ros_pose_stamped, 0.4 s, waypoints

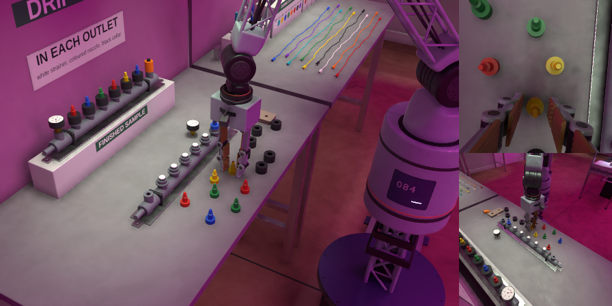R 383 -497 26, 0 0 -100, -10 -100 0, 41. Base. Camera 1437 -3 919, -73 -35 -59, -46 89 4
pose: {position: {x: 0.3827, y: -0.4973, z: 0.0257}, orientation: {x: -0.999, y: 0.050, z: 0.001, w: 0.002}}
gripper: {position: 0.0411}
base: {forward: 0.0000, left: 0.0000, turn_left: 0.000}

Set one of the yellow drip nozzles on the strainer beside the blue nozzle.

pose: {position: {x: 0.3825, y: -0.4970, z: 0.0265}, orientation: {x: -0.999, y: 0.050, z: 0.000, w: 0.001}}
gripper: {position: 0.0241}
base: {forward: 0.0000, left: -0.0001, turn_left: 0.000}
